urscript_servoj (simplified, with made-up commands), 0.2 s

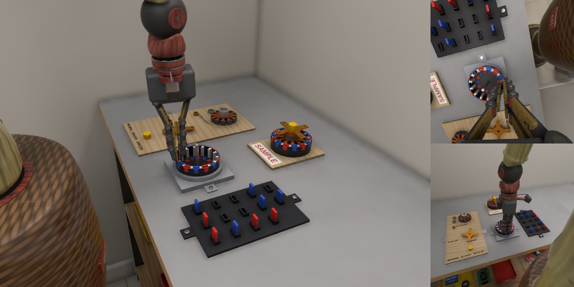R joints -31 1 37 120 -2 21 -61, 355 188 66, 2 0 -100, -100 -5 -2, 4. Torso joints 261. Camera 335 -479 471, 13 85 -51, 99 -16 -1
servoj([-0.5327, 0.0177, 0.6466, 2.0949, -0.0358, 0.3625, -1.0574])
rq_move(248)
set_torso([0.261])

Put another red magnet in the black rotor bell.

servoj([-0.5339, 0.0310, 0.6567, 2.0887, -0.0386, 0.3466, -1.0535])
rq_move(228)
